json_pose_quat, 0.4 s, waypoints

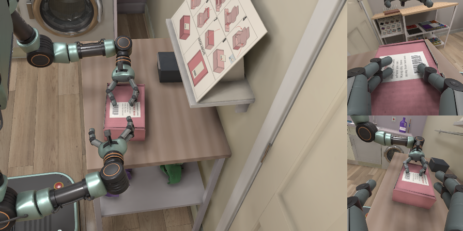R 399 -103 966, 5 97 -24, 97 1 23, 109, tips 0 -64 146, 12 63 147, -12 62 146. L 459 77 885, -13 -92 -36, -96 21 -19, 46, tips 0 32 145, 12 -31 146, -12 -31 147. Base. Camera 345 -886 1967, 21 61 -76, 97 -20 10
{"right": {"position": [0.399, -0.103, 0.966], "rotation": [0.370, -0.501, -0.607, -0.494], "gripper": 0.109, "thumb": [0.000, -0.064, 0.146], "index": [0.012, 0.063, 0.147], "middle": [-0.012, 0.062, 0.146]}, "left": {"position": [0.459, 0.077, 0.885], "rotation": [0.386, 0.477, -0.673, 0.412], "gripper": 0.046, "thumb": [0.000, 0.032, 0.145], "index": [0.012, -0.031, 0.146], "middle": [-0.012, -0.031, 0.147]}, "base": [0.000, 0.000, 0.000]}

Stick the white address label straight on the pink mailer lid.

{"right": {"position": [0.401, -0.103, 0.966], "gripper": 0.111, "thumb": [0.000, -0.064, 0.145], "index": [0.012, 0.063, 0.146], "middle": [-0.012, 0.063, 0.146]}, "left": {"position": [0.457, 0.079, 0.882], "rotation": [0.383, 0.478, -0.675, 0.411], "gripper": 0.052, "thumb": [0.000, 0.036, 0.146], "index": [0.012, -0.032, 0.147], "middle": [-0.012, -0.033, 0.146]}, "base": [-0.001, 0.001, 0.000]}
